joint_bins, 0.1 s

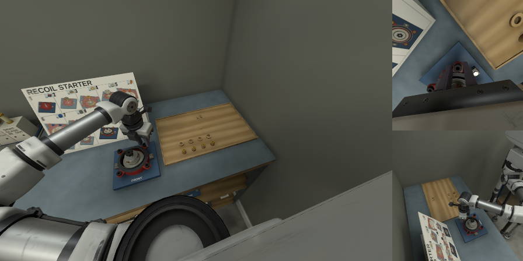R joints -71 98 91 120 84 85 -19, 655 79 68, 1 0 -100, -50 -87 0, 26. Torso joints 646. Base. Camera 243 -25 574, 61 -21 -76, -32 -95 0

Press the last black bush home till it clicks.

128 128 128 128 128 128 128 59 128 128 128 128
